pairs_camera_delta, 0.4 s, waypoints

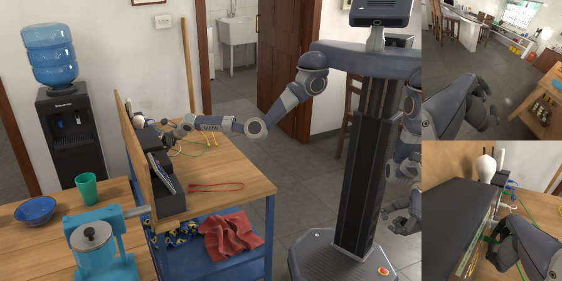R -235 52 1605, -41 88 25, -36 -41 84, 0, tips 16 36 106, 18 57 109, 6 45 62, -10 43 56, -22 42 51. L 488 237 924, -79 53 31, 3 -47 88, 12, tips 17 -28 107, 18 -67 107, 6 -43 74, -10 -40 66, -22 -40 59. Base. Camera 815, -6 -88 -46

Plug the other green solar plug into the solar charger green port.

R: position x=+0 y=-1 z=-1 rotation rx=-0.2 ry=-0.3 rz=+0.5 grip=-1 thumb thumb_x=+1 thumb_y=+3 thumb_z=-2 index index_x=+1 index_y=-3 index_z=-2 ring ring_x=+0 ring_y=+1 ring_z=+0 little little_x=+0 little_y=+0 little_z=+0 | L: position x=+1 y=+0 z=-1 rotation rx=+0.1 ry=-0.6 rz=-0.8 grip=+1 thumb thumb_x=+0 thumb_y=+0 thumb_z=+0 index index_x=+0 index_y=+0 index_z=+0 middle middle_x=+0 middle_y=+0 middle_z=+0 little little_x=+1 little_y=+0 little_z=-1 | base forward=+0 left=+1 turn_left=-0.1
